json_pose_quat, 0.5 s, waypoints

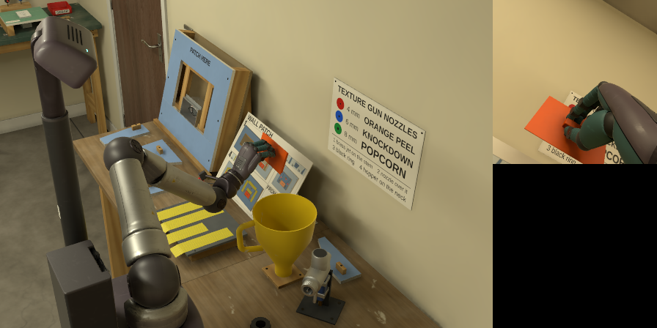R 602 408 358, 95 22 -20, 19 7 98, 6, tips 15 31 124, 20 53 126, 5 53 125, -13 51 122, -27 49 109. Base. Camera -272 -984 1334, 42 73 -53, 87 -50 1
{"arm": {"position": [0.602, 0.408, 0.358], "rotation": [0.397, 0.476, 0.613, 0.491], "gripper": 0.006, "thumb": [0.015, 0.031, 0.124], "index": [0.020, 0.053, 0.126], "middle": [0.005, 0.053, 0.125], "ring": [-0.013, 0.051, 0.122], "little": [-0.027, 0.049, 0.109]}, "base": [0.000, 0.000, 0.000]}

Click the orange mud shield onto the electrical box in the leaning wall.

{"arm": {"position": [0.598, 0.408, 0.360], "rotation": [0.397, 0.475, 0.612, 0.492], "gripper": 0.000, "thumb": [0.016, 0.054, 0.117], "index": [0.020, 0.038, 0.120], "middle": [0.005, 0.048, 0.122], "ring": [-0.012, 0.048, 0.121], "little": [-0.027, 0.050, 0.109]}, "base": [-0.050, 0.008, 0.001]}
